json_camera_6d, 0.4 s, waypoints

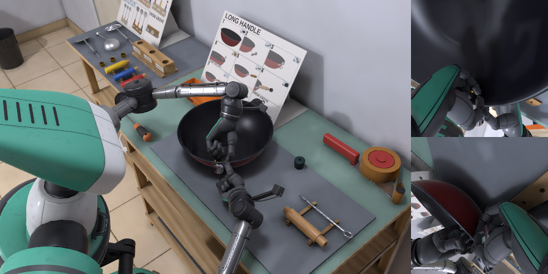R 60 83 1180, -41 -78 48, 19 44 88, 0, tips 19 36 106, 21 54 108, 6 45 63, -10 43 56, -22 42 51. L 61 82 1178, 0 91 -42, 43 -38 -82, 0, tips 18 -36 105, 19 -55 108, 6 -44 70, -9 -40 62, -21 -40 56. Base. Camera 952, -8 -73 -68
{"right": {"position": [0.060, 0.083, 1.180], "rotation": [0.895, -0.445, 0.034, 0.186, 0.440, 0.878], "gripper": 0.000, "thumb": [0.019, 0.036, 0.106], "index": [0.021, 0.054, 0.108], "middle": [0.006, 0.045, 0.063], "ring": [-0.010, 0.043, 0.056], "little": [-0.022, 0.042, 0.051]}, "left": {"position": [0.061, 0.082, 1.178], "rotation": [0.903, 0.183, 0.389, 0.430, -0.377, -0.820], "gripper": 0.000, "thumb": [0.018, -0.036, 0.105], "index": [0.019, -0.055, 0.108], "middle": [0.006, -0.044, 0.070], "ring": [-0.009, -0.040, 0.062], "little": [-0.021, -0.040, 0.056]}, "base": [0.000, 0.000, 0.000]}

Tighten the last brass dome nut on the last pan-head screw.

{"right": {"position": [0.060, 0.083, 1.180], "rotation": [0.894, -0.446, 0.034, 0.186, 0.440, 0.878], "gripper": 0.000, "thumb": [0.021, 0.044, 0.102], "index": [0.021, 0.047, 0.104], "middle": [0.006, 0.045, 0.063], "ring": [-0.010, 0.043, 0.056], "little": [-0.021, 0.042, 0.051]}, "left": {"position": [0.061, 0.083, 1.180], "rotation": [0.966, -0.108, -0.236, -0.259, -0.403, -0.878], "gripper": 0.000, "thumb": [0.018, -0.041, 0.104], "index": [0.020, -0.050, 0.104], "middle": [0.006, -0.044, 0.066], "ring": [-0.009, -0.040, 0.059], "little": [-0.021, -0.041, 0.053]}, "base": [0.000, 0.000, 0.000]}
